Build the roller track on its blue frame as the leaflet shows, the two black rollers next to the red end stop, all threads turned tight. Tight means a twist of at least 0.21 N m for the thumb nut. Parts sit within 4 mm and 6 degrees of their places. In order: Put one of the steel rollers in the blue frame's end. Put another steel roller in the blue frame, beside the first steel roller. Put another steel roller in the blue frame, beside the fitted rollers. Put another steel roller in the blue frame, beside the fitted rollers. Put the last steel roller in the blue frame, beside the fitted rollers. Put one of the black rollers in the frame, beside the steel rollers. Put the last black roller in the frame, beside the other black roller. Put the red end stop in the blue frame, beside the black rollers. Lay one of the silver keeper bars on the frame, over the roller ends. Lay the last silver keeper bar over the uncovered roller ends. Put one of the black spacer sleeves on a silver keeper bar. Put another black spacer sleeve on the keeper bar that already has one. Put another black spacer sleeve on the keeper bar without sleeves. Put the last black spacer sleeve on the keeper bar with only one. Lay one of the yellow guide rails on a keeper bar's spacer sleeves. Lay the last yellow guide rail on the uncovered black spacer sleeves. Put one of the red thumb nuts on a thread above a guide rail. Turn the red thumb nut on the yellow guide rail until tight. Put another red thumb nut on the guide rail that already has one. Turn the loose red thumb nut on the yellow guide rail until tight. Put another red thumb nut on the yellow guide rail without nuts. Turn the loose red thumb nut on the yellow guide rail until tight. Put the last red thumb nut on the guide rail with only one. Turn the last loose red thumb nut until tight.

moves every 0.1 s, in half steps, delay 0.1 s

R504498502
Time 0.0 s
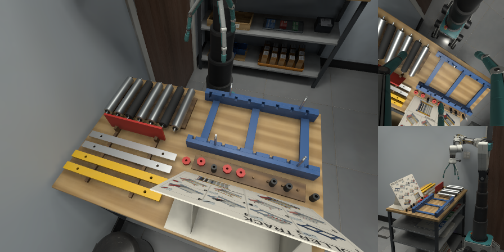C555 R515598402500600500596500471175t500404700i583548700m417548700e426509416

B499503500
B497512499
B495525498
B492538497
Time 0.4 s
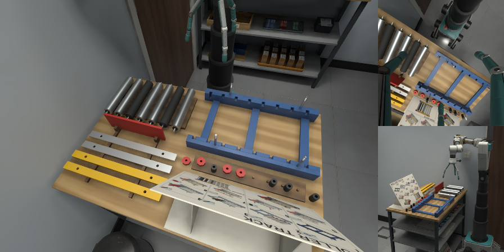C555 R516598403501600500596499470175t500404700i583548700m417548700e428509416

B490549496
B488558496
B487563495
B486565495
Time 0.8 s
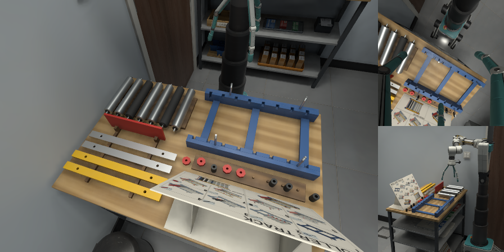C555 R539597401500600500595500470175t500404700i583548700m417548700e449509413

B486564495
B486561496
R492498503 B488556496
B489549496
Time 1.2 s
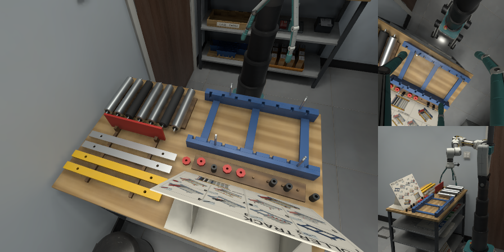C555 R565598398500600500595500468175t500404700i583548700m417548700e474509413

B492540497
B494528498
B497516499
hold
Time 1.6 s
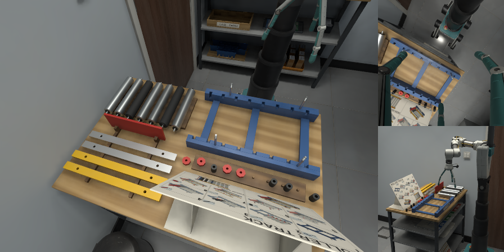C555 R580597396500600500595500467175t500404700i583548700m417548700e489509413

hold
hold
hold
hold
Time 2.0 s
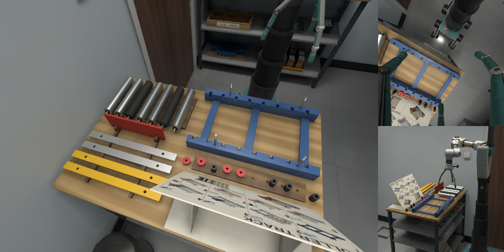C555 R578597396500600500595500467175t500404700i583548700m417548700e489509414

hold
R482512496500500502500t500505500i495497500m505497500 B500500500
R450526494502500504500t500511500i491495500m509495500
R412542493502500504500t500512500i490494500m510494500
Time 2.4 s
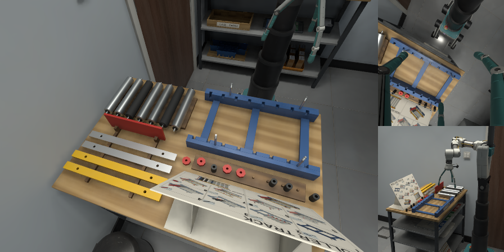C555 R577599396500600500595500467171t500408700i580546700m420546700e490509413

R388550490502500504500t500511500i491495500m509495500
R379556488501500506500t500511500i490495500m510495500
R377558487501500506500t500511500i491495500m509495500
R379558488501500508500t500511500i491494500m509494500e443516575
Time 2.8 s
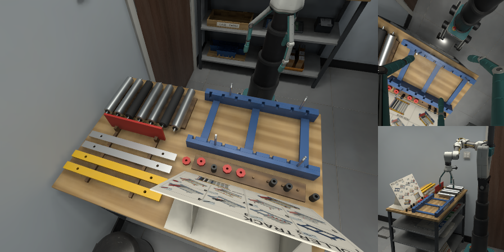C555 R558607394497600502595503468140t500424700i566538700m434538700e479514424

R381558488501500508500t500511500i491494500m509494500
R381558488501500508500t500511500i490494500m510494500
R379558488501500508500t500504500i495497500m505497500
R379558488501500508500t500518499i478487499m522487499
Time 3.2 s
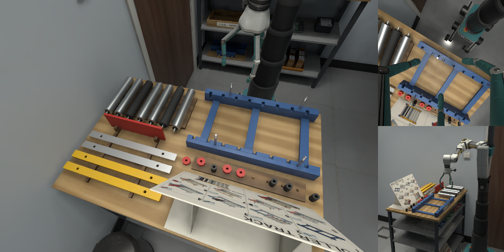C555 R536618391494600503594507468111t500439700i554531700m446531700e469517436

R377558485t500502500i498499500m502499500
R379558486501500508500e473512554
R377558487
R379556488501500508500
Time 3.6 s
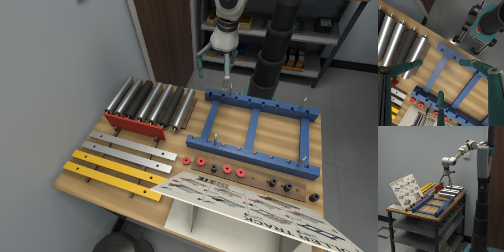C555 R515628389490599504594511468103t500442700i550529700m450529700e464520446

R379558488501500508500
R386568490501500508500
R400580491499500508500e499526508
R428580496499500506500e504530498
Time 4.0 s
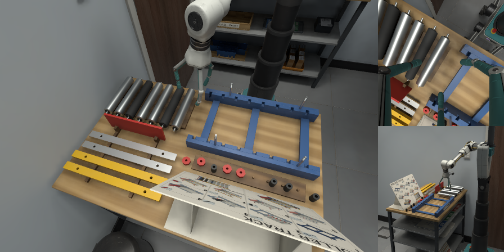C555 R493640387486599506594515468105t500441700i551529700m449529700e462523452

R458570500499500506500
R482544502
hold
hold
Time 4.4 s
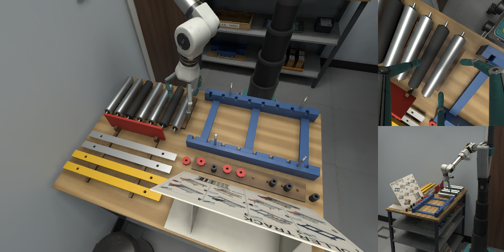C555 R485651386484599506593517468105t500441700i551529700m449529700e463528451

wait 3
R504496500
R506494503
hold
hold
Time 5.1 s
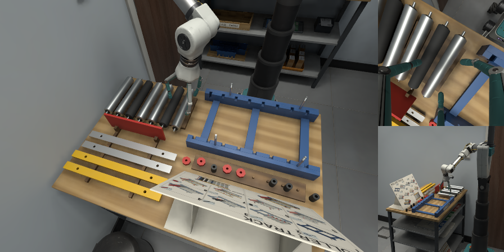C555 R485651386484598505593517468105t500441700i551529700m449529700e463529451

hold
Rt500512500i501501500m499501500
Rt500522500
Rt500521500
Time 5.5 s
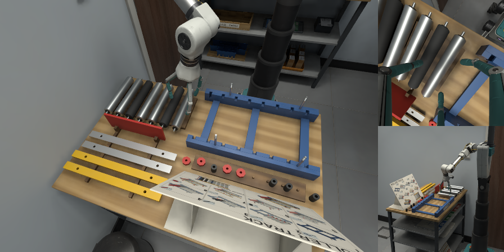C555 R485651386483598505593517468101t500449700i552530700m448530700e463528451

Rt500518500
Rt500514500
R502498500
hold
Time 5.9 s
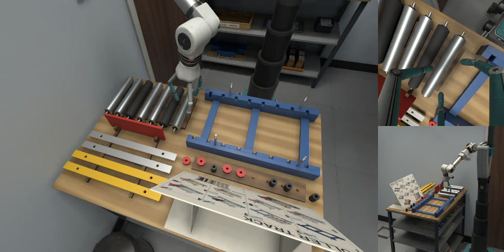C555 R485651386484598505593517468085t500474700i552530700m448530700e463528451

hold
hold
R498516504
R494534505
R492548505
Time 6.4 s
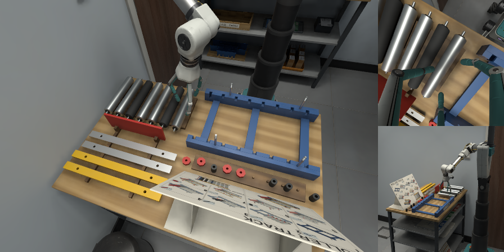C555 R485652386483598506593517468084t500476700i552530700m448530700e463529451

R492548503
R494540503
R498530504
R500518504
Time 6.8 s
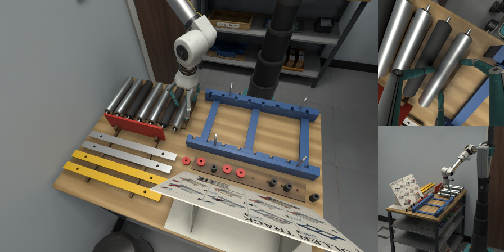C555 R483661387484598506593517468084t500476700i552530700m448530700e464533449

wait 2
Rt500498500
Rt500497500
Rt500496500
Rt500496500
Rt500510501i490495500m509495500
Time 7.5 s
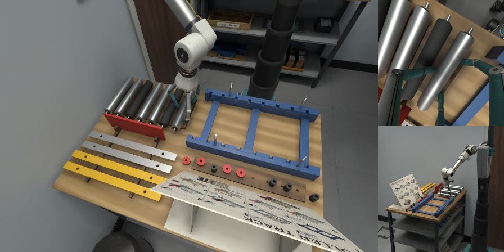C555 R483662387483598505593517468083t500476699i552530700m448530700e465535449

Rt500513499
hold
Ri493493499m508493499
Rt500507498i491489498m511489498
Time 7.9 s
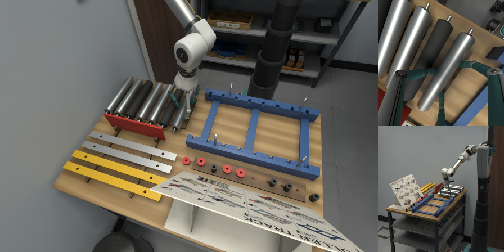C555 R483662387483598506593518468071t500482700i545529700m454529700e464535449

Ri490486498m512486498
Ri491484498m511485498
Ri493483499m508484499
Ri495484500m504485500
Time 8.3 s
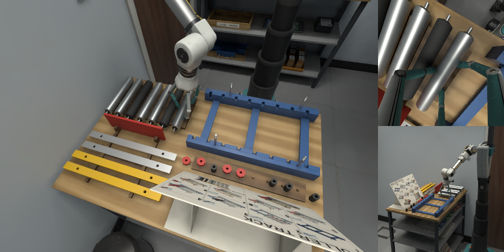C555 R483663387484598505593517468063t500479701i541524699m461524699e465535449

hold
hold
hold
Rt500518495i493499499m505498499
Rt500519495i489498499m507497499
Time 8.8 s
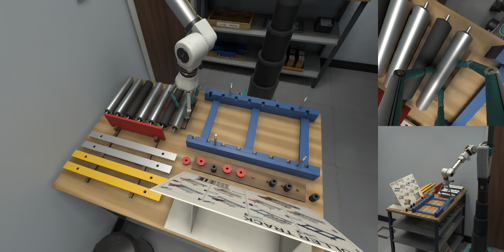C555 R484662387484599505593517468063t500477701i541522700m461522700e465535449

Ri486496499m509495499
Ri487488498m511488498
Ri490482498m511481498
Ri493479497m511477497
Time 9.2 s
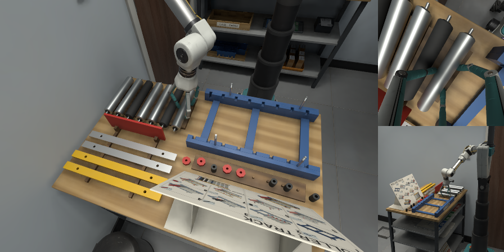C555 R483663387484598506593517468058t500482700i533527700m463527700e464535449

Rm511477497
hold
hold
R500476502
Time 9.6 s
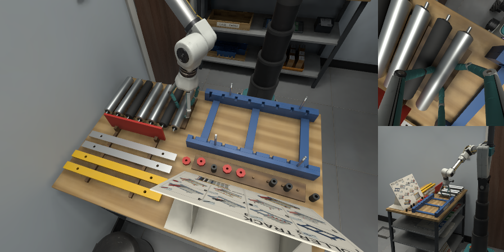C555 R483662387484599505593517468056t500478701i533522699m465522700e465535449

R500454502500502500500e491474507
R506420499
R521398494500500498500
R546388484498500496500
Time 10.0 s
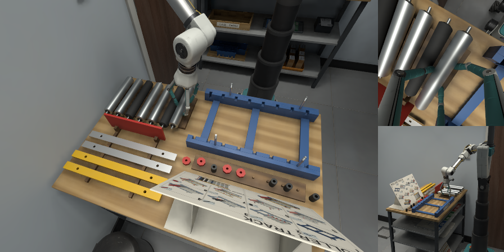C555 R483657387484599505593517467056t500476701i533521699m465520700e463531451

R575396472
R600420462498500496500e516470455
R616444456500500496500
R625460452500500496500
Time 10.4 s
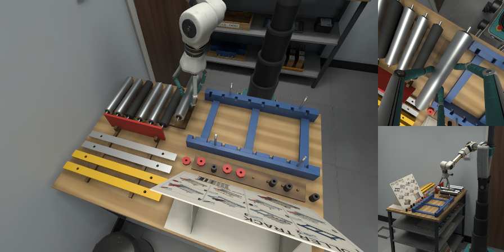C555 R493640383486599504593515467056t500476702i533521699m465520700e463524449

R627466451500500496500
R627468451498500496500
R627468451498500496500e553498420
R626468453498500496500e555498424
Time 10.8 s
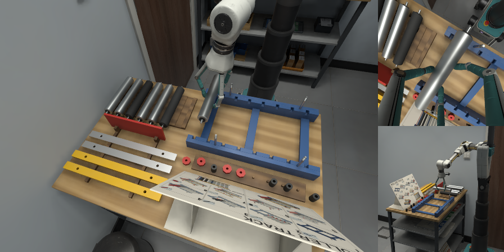C555 R515634374488599504594512467056t500476702i533521699m465520700e470523435

R626468453498500496500e563496421
R626468453498500496500e562500429
R626468453498500496500e568502430
R625468450498500496500e572500432
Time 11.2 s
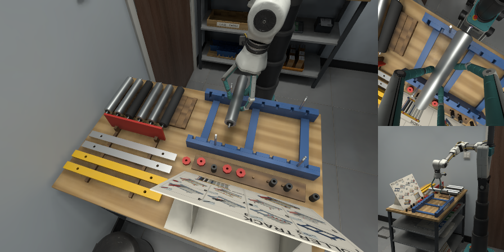C555 R536629366491599504594510467056t500476702i533521699m465520700e481523421

R626470453498500496500e578496432
R627468451496500496500
R626468453496500496500
R626466453496500496500
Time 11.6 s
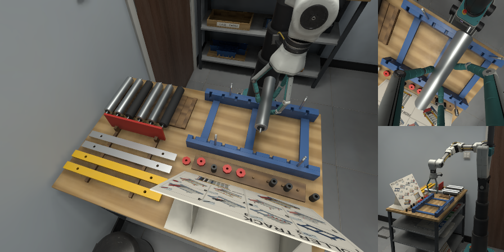C555 R558625357493600503594508467056t500476702i533521699m465520700e495523409

R625470452498500496500
R625482452498500496500e601508450
R620502454499500494500e598516458
R597542464497500494500e585536469
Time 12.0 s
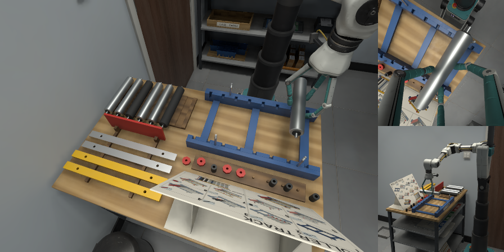C555 R579621349495600502594505467056t500476702i533521699m465520700e511524400

R568582476e568558484
R535614489496500496500e544576498
R514622497e530578507
R502610502496500496500e517568510
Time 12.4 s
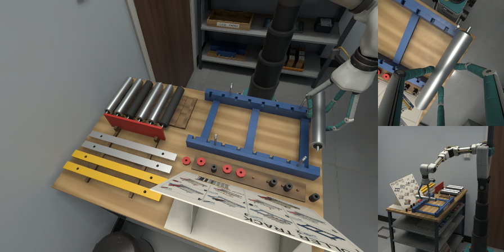C555 R593632343498600501594502467056t500476702i533521699m465520700e525532396

R500584502e513552509
R500548502e508530505
hold
hold
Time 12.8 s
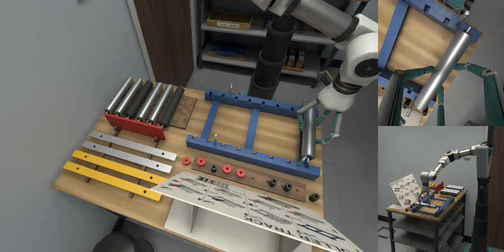C555 R593649343500600500594500467056t500476702i533521699m465520700e528542398

hold
hold
R508514501498498500500
R514530499498496500500
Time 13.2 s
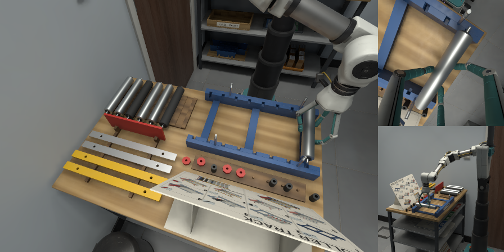C555 R593649343500600500594500467056t500476702i533521699m465520700e527542398

R514542499
R510538499
R504532500
R504526502
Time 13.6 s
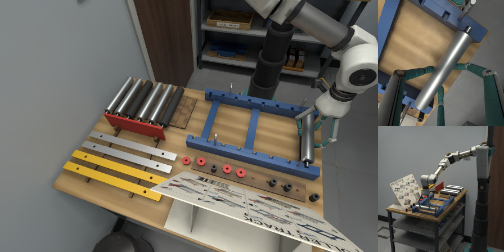C555 R595656343500600499595500468056t500476702i533521699m465520700e531546398

hold
R504504502
hold
hold
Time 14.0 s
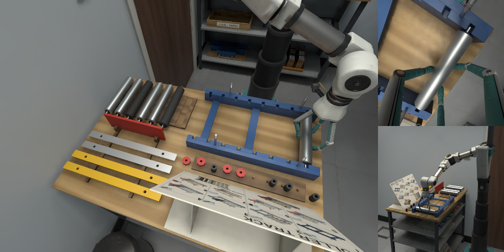C555 R595659343500600499595500468056t500476702i533521699m465520700e532548399

hold
hold
R500498502
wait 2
Rt500488499i510506500m490506500
Rt500489499i515509500m485509500
Rt500489499i516509500m484509500
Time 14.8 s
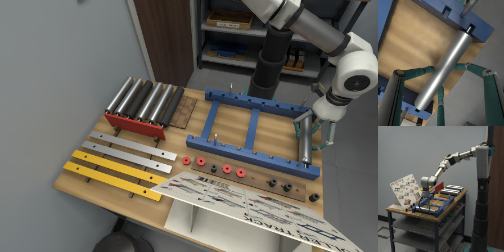C555 R595660343500600499595499468058t500474701i534521699m464520700e532548399

R502500502t500494500i505503500m495503500
Rt500501500i496497500m505497500
Rt500504500i493495501m508496500
Rt500505499i495496500m507497500
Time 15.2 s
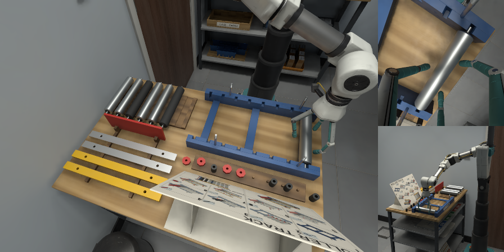C555 R595660343500600499595500468084t500463700i546528699m453527700e532549399

hold
Ri499499500
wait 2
R502478502
R502456502
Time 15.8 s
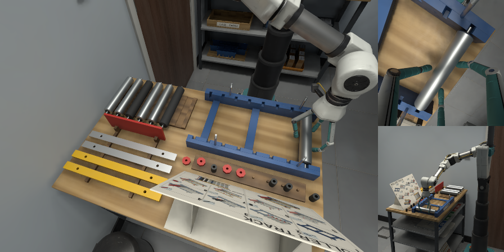C555 R595660343500600499595500468071t500468700i541524700m459524700e532549399

R502420502500500502500e481450488
R497404508e473436488
R470418524502500504500e452446498
R436454543e422464515
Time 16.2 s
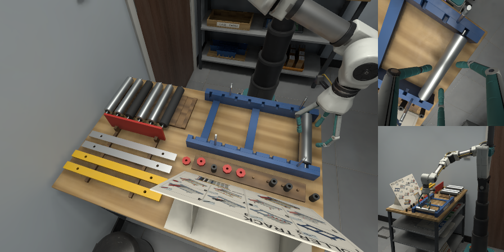C555 R595649343500600499595500468071t500468700i541524700m459524700e528542397

R401486554e401480530
R383500554502500502500
R375504552502500504500
R375506552504500504500
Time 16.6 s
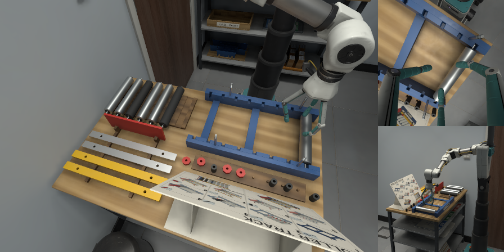C555 R580644350498600499595502468071t500468700i541524700m459524700e513536401

R375506550e405488556
R377506550504502502500e409482558
R375506550502502504500e414482561
R375508550e418484565
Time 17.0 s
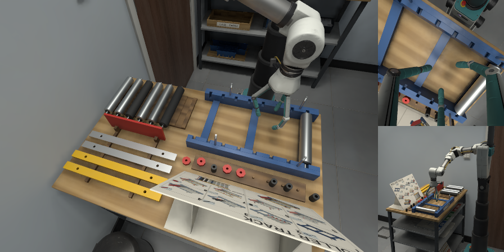C555 R558645359496600500595503468071t500468700i541524700m459524700e495534411

R375506550502500504500
R375508550
R375506548502500504500
R375506548
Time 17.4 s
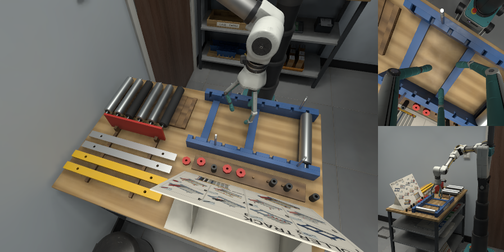C555 R536647367495600501595505468071t500468700i541524700m459524700e481531423

R375506548502500504500e441480575
R375506548502500504500
R375506550
R375506550502500504500
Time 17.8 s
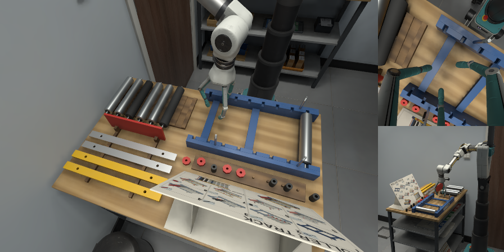C555 R514648375493600502594507468071t500468700i541524700m459524700e470529436

R375506550502500504500
R375506548e466486573
R375506548502502504500
R375504550
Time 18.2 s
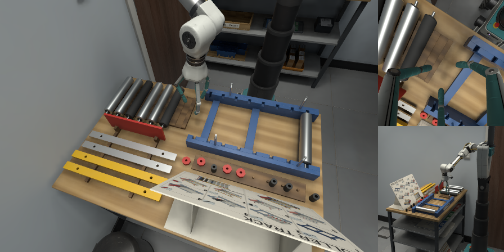C555 R492650383491600503594509468071t500468700i541524700m459524700e463527450

R377506550502502504500
R379506548502500504500e480506571
R398504541e487514555
R421502531
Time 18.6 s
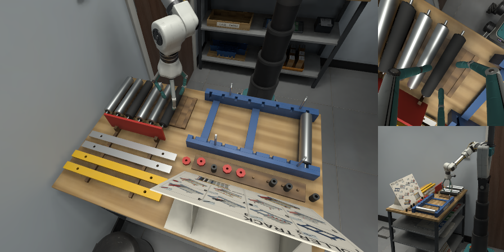C555 R470651391490599503594511467071t500468700i541524700m459524700e459526462

R454498518
R481498508
hold
hold
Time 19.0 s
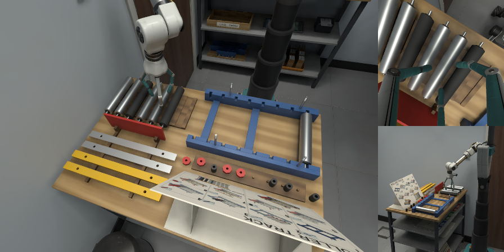C555 R459652395489599504594511468071t500468700i541524700m459524700e457527468

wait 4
R504496500
hold
hold
Rt500507500i512506500m489506500
